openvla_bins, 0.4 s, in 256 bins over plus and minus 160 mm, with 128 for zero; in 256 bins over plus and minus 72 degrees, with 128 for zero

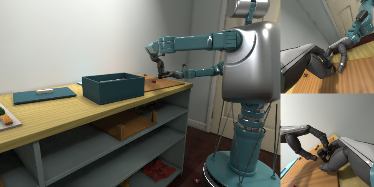R 165 -133 1393, -90 29 -32, -39 -25 88, 42, tips 15 19 124, 24 75 125, 7 75 125. L 162 -162 1382, 17 95 27, -38 31 -87, 32, tips 14 -24 123, 23 -68 125, 6 -73 125. Base. Camera 1068, 2 -96 -27

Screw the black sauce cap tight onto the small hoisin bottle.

128 128 128 128 127 129 112 128 128 128 128 128 128 128 128 128 126 127 129 128 123 144 98 128 128 128 129 128 128 128 129 128 128 128 128
